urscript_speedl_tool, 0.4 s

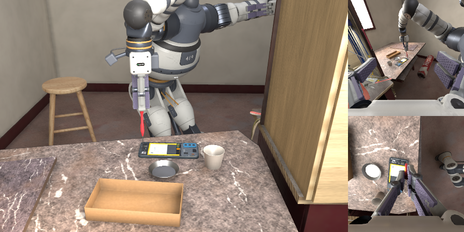R -84 331 796, 0 100 0, -15 0 99, 5. L 312 134 1180, -75 7 -66, -65 16 75, 120. Camera 461, 0 42 91, 100 -1 0

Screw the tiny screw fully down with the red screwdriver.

speedl(in_tool([0.003, 0.003, 0.001, 0.01, -0.01, 1.75]), a=5) # right
rq_move(240) # right
speedl(in_tool([0.000, 0.000, 0.000, 0.00, 0.00, 0.00]), a=5) # left
rq_move(0) # left
